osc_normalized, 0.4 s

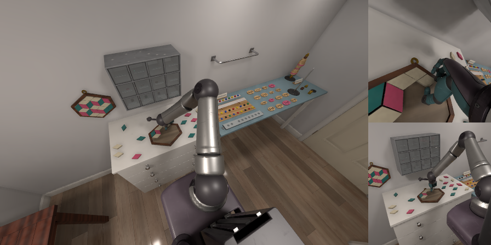R 610 -5 19, 0 0 -100, 86 -51 0, 27, tips 16 18 106, 16 76 107, 6 43 74, -10 41 63, -22 40 58. Base. Camera 13 122 796, 57 -26 -78, -42 -91 0

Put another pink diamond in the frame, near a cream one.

[-0.072, -0.350, 0.140, -0.001, 0.002, -0.044, 0.43, 0.000, 0.000, 0.000, 0.000, 0.000, 0.000, 0.000, 0.000, 0.000, 0.003, -0.006, 0.014, -0.002, -0.007, 0.009, 0.000, 0.000, 0.000]
